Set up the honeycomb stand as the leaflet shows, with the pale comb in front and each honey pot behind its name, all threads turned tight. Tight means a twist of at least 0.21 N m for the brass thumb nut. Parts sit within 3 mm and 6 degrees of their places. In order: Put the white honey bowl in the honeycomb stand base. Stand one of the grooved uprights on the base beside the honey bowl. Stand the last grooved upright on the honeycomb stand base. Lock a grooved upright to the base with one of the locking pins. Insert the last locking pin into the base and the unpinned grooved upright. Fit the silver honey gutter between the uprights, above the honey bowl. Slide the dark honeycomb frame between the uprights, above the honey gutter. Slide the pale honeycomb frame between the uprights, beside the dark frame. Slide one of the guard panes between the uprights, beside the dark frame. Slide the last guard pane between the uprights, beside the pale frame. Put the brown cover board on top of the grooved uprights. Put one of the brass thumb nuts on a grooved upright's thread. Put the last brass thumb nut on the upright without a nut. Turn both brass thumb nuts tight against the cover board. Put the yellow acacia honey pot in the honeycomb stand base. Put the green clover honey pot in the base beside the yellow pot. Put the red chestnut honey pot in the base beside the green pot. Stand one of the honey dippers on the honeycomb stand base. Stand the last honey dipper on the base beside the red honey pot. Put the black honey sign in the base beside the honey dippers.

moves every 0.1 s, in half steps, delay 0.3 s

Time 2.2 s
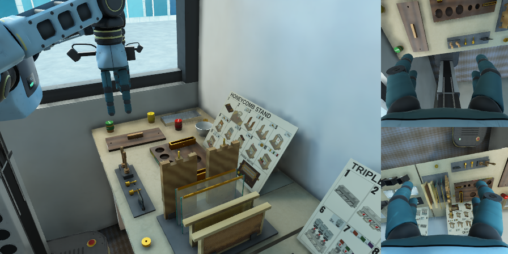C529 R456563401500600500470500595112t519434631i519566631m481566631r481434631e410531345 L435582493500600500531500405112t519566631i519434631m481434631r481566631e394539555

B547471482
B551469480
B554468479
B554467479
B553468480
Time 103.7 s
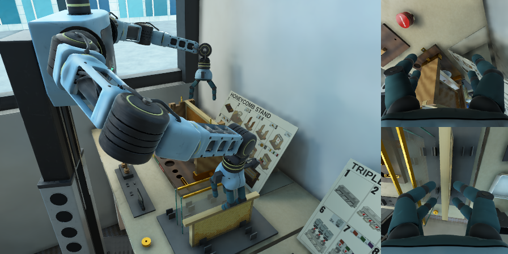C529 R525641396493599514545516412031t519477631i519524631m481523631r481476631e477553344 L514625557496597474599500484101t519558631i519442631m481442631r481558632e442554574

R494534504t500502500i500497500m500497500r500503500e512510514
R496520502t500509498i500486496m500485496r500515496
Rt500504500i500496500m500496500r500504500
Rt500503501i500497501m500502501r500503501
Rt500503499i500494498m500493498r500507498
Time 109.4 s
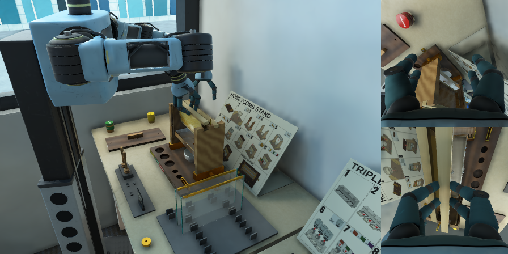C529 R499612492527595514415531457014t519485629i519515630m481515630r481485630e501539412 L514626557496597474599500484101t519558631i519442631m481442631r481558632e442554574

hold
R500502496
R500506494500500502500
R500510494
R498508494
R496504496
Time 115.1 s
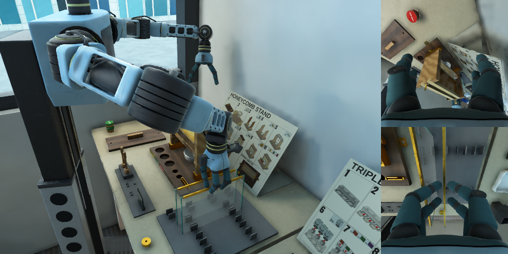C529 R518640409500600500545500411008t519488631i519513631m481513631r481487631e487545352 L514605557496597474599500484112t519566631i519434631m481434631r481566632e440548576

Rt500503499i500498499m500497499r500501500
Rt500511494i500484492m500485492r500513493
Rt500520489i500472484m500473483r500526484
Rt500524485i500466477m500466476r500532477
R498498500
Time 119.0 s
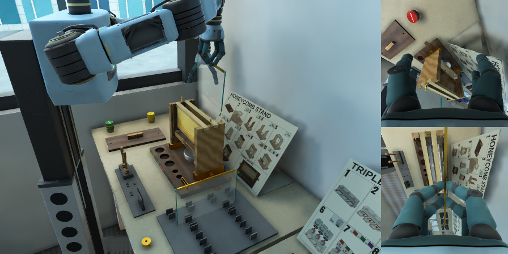C529 R517567497497600504591501541000t519495631i519508631m481507631r481494630e496520421 L514606558496597474599500484112t519566631i519434631m481434631r481566632e440548576

R498518496
hold
hold
hold
hold
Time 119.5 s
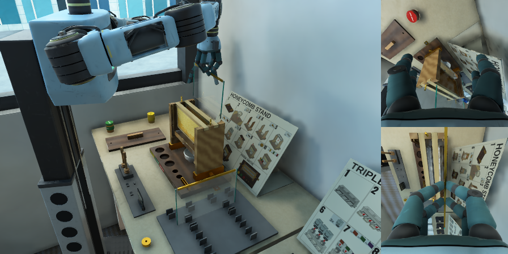C529 R516576499498600505589500546000t519495631i519508631m481507631r481494630e496524423 L514605557496597474599500484112t519566631i519434631m481434631r481566632e440548576

hold
R498498494
R498498492
Rt500522487i500467476m500468477r500530479
hold
hold
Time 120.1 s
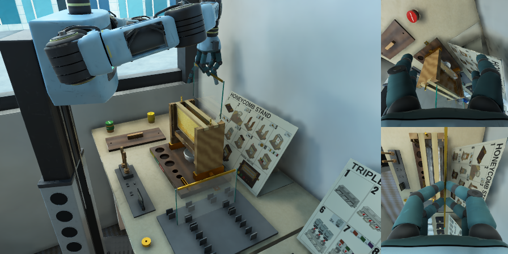C529 R516576499498600505589500546000t519495631i519508631m481507631r481494630e496524422 L514606557496597474599500484112t519566631i519434631m481434631r481566632e440548576

R498502494
R498508492500498500500
R498510492
R498510494
R498508496
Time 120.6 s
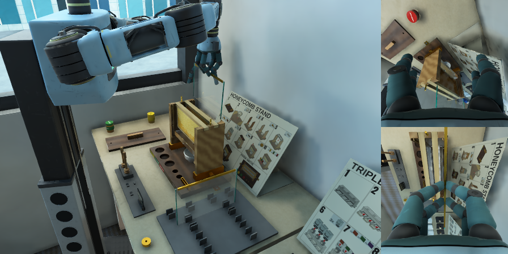C529 R516576498498600505589500546000t519495631i519508631m481507631r481494630e496524421 L514606557496597474599500484112t519566631i519434631m481434631r481566632e440548576

R498508496
R498508494
R498506492
R500504488
R502504486
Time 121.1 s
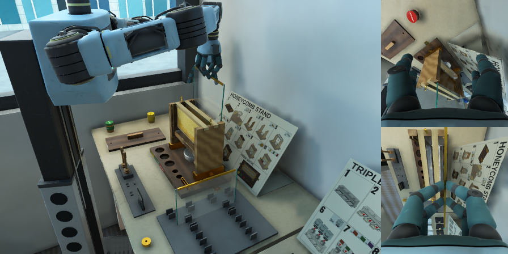C529 R516579498498600505589500546000t519495631i519508631m481507631r481494630e497525421 L514606557496597474599500484112t519566631i519434631m481434631r481566632e440548576

R502504488500500498500
R500506494
R498508498498500498500
R496510500496500498500
R494512502
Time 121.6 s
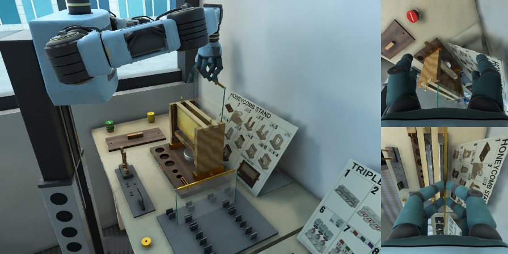C529 R517580496498600505589499546000t519495631i519508631m481507631r481494630e498526419 L514605557496597474599500484112t519566631i519434631m481434631r481566632e440548576

R494514504496500498500
R492520506496500498500
R492522508496500496500
R492516504
R496508500498500498500
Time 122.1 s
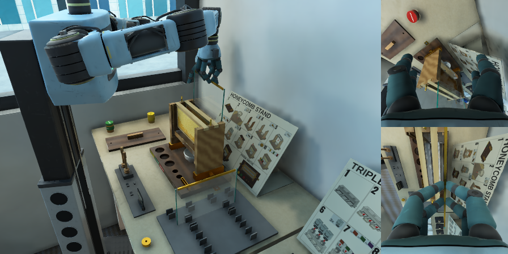C529 R516584498499600502589500546000t519495631i519508631m481507631r481494630e497527422 L514606557496597474599500484112t519566631i519434631m481434631r481566632e440548576

hold
hold
hold
R496516498
R496538500
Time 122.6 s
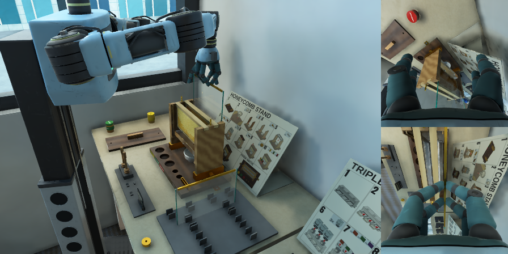C529 R516586499500600501589500546000t519495631i519508631m481507631r481494630e496528424 L514605557496597474599500484112t519566631i519434631m481434631r481566632e440548576

R496560500
R496574498
R498586498
R498592496
R498588496
R496578496
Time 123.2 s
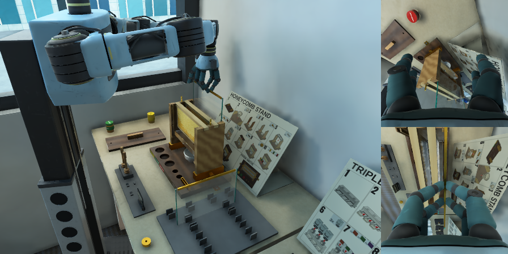C529 R516597499500600500589500546000t519495631i519508631m481507631r481494630e496534425 L514606557496597474599500484112t519566631i519434631m481434631r481566632e440548576

R496560498
R496544498
R498528496
R498518496
hold
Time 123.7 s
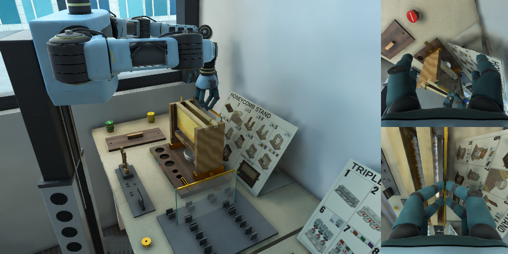C529 R516614499500600500589500546000t519495631i519508631m481507631r481494630e496543427 L514606557496597474599500484112t519566631i519434631m481434631r481566632e440548576

hold
hold
R498500498t500511494i500481490m500482490r500517491 L498494500484500502500
Rt500499500i500499500m500501500r500501500 L498492502470500506500
R500498498t500498500i500502500m500502500r500498500 L498496502460498506500
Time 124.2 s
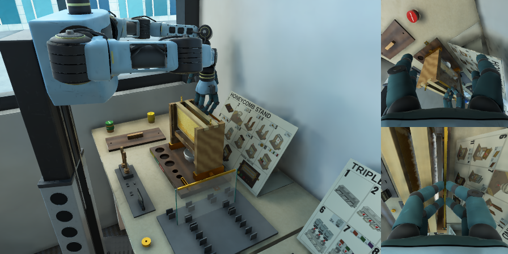C529 R516617499500600501589499546000t519495631i519508631m481507631r481494630e495544427 L514605557496597474599500484112t519566631i519434631m481434631r481566632e440548576

Rt500496500i500504500m500504500r500496500 L500502500460498506500
R500498498t500493500i500506500m500506500r500493500 L498504498472500504500
R500494498t500497500i500502500m500502500r500497500 L498502498
R500480494t500490500i500505500m500506500r500491500
R500464484500504500500t500490500r500490500
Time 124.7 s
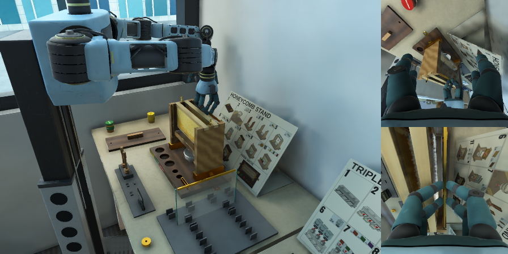C529 R516617499500600501589500546002t519492631i519510631m481510631r481491631e495544427 L514605558493589456599500484112t519566631i519434631m481434631r481566632e441549575

R504450454500516500500t500494500r500495500
R510444422500528500500i500502500
R513440388500546500500t500501500r500501500e535448392
R513440366500560500500t500502500e529446376
R507448352498574502500e517450362 L498498496
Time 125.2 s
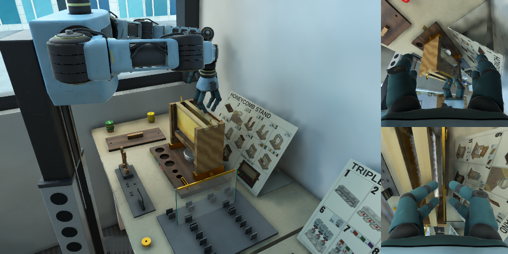C529 R517611496500600501591499542020t519481631i519517631m481517631r481481631e499539420 L514605558492586450599500484112t519566631i519434631m481434631r481566632e442550575

R501462346498582502500e505464360
R493490344498588502500e493478362
R487518344498592502500e483494366
R483548350498594504500e475508376
R483568356498592504500e469522386
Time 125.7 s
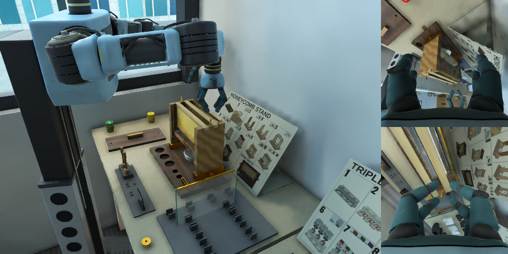C529 R519601467501600501600499495019t519483631i519517631m481518631r481482631e502529390 L514605557492586450599500484112t519566631i519434631m481434631r481566632e442550575

R483586366500588502500e465530400
R483596374500582502500
R483600386500570502500
R485594400498558502500
R490576424498542500500
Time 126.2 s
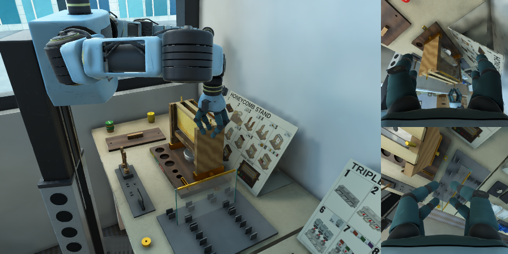C529 R516613436501600501575500434019t519483631i519517631m481518631r481482631e495533365 L514605557492586450599500484112t519566631i519434631m481434631r481566632e443550575

R492556446498526500500
R494532470
R496514486500506500500
R498504496
hold
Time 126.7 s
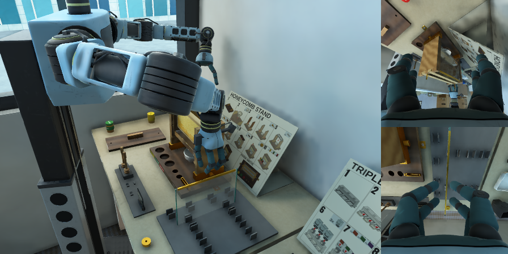C529 R514630419500600500547500412019t519483631i519517631m481518631r481482631e490539356 L514605557492586450599500484112t519566631i519434631m481434631r481566632e443550575

hold
hold
hold
R498500500
R498500502
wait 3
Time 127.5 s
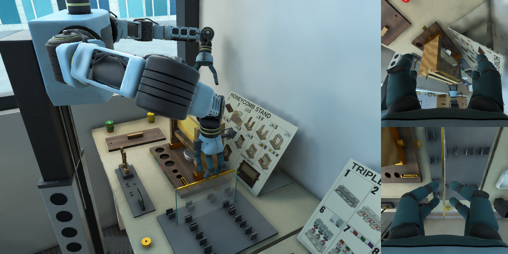C529 R514632418500600500545500411019t519483631i519517631m481518631r481482631e489540355 L514605557492586450599500484112t519566631i519434631m481434631r481566632e443550575

R496516500500500498500
R494532502
R494544502
R496542500t500504501i500495500m500495500r500504501
R498530498
R498518498t500505500i500495500m500495500r500504500
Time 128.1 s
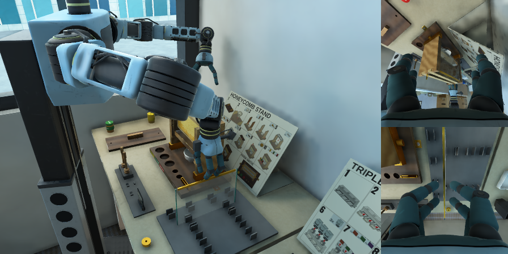C529 R514634418500600500545500411019t519483631i519517631m481518631r481482631e490541356 L514605557492586450599500484112t519566631i519434631m481434631r481566632e443550575

Rt500506500i500495500m500495500r500506500
Rt500506500i500495500m500495500r500506500
Rt500506500i500495500m500495500r500505500
Rt500505500i500495500m500495500r500506500
Rt500501500i500499500m500499500r500506500
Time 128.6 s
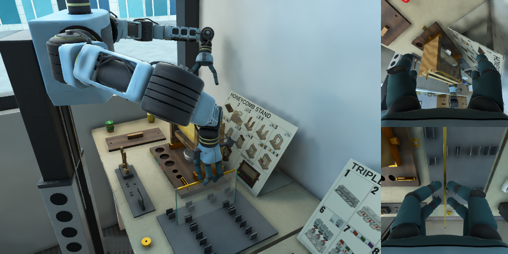C529 R514640419500600500545500411007t519488631i519512631m481512631r481487631e491544358 L514605557492586450599500484112t519566631i519434631m481434631r481566632e443550575

Rt500510495i500486493m500487494r500512494
Rt500518489i500474484m500474484r500524485
Rt500524485i500465475m500465475r500532476
Rm500467476
R498494500r500530478
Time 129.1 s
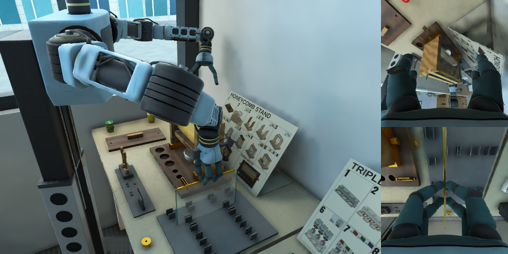C529 R514640419500600500545500411000t519494631i519508631m481508631r481493631e491544358 L514605557492586450599500484112t519566631i519434631m481434631r481566632e443550575

R498476500t500522486
R498454498e496472490
R498428498
R496406498
R494380496500494500500
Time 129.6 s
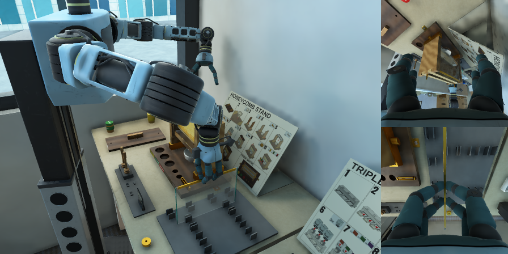C529 R514637419501600500545500411000t519494630i519508631m481507631r481494631e491543357 L514605557492586450599500484112t519566631i519434631m481434631r481566632e443550575

R492358494500486500500
R488344494498472502500
R484338496498458502500
R476342510498444502500e480444488
R468348526500434500500e492444508
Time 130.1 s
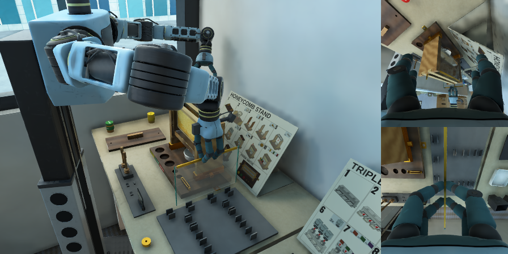C529 R513615418501600501549500413000t519495630i519508631m481507631r481494631e487535352 L514605557492586450599500484112t519566631i519434631m481434631r481566632e443550575

R458364554500428500500e512444532
R453380582500422500500e530444556
R451402608500418500500e547444584
R451418628502416502500e553446606
R453436642502416502500t500521487e555456624
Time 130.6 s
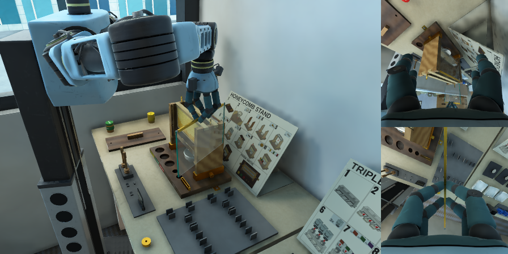C529 R507583424502600501581499442000t519495630i519508631m481507631r481494630e483523349 L514605557492586450599500484112t519566631i519434631m481434631r481566632e443550575

R453450650504416502500e551468636
R457464656504420502500e543478646
R459474658506424502500
R465488654506434502500
R471504642506444502500
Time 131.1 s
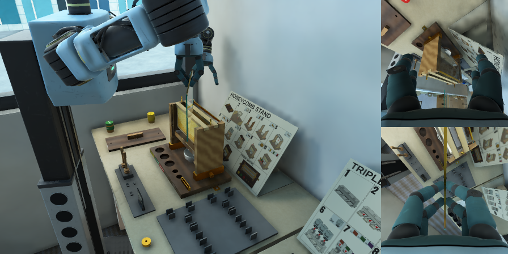C529 R497567456500600502600500506000t519495630i519508631m481507631r481494630e495511378 L514605558492586450599500484112t519566631i519434631m481434631r481566632e443550575

R481524614504458500500
R489542582504472500500
R494552544504484500500
R496552516
R498536502
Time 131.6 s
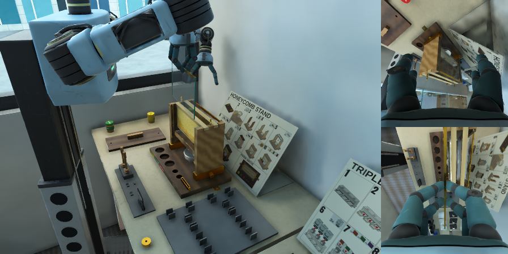C529 R492568482498600503591501541000t519495630i519508631m481507631r481494630e497512402 L514606558492586450599500484112t519566631i519434631m481434631r481566632e442550575

R498518498
hold
hold
hold
R498500496502500498500
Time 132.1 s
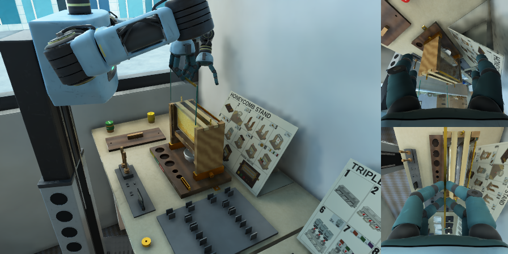C529 R492576486497600504589500546000t519495630i519508631m481507631r481494630e498517408 L514605557492586450599500484112t519566631i519434631m481434631r481566632e442550575

R498500496504500498500
R498504496e500498496
R498508496e500498500
R498510496
R496510498
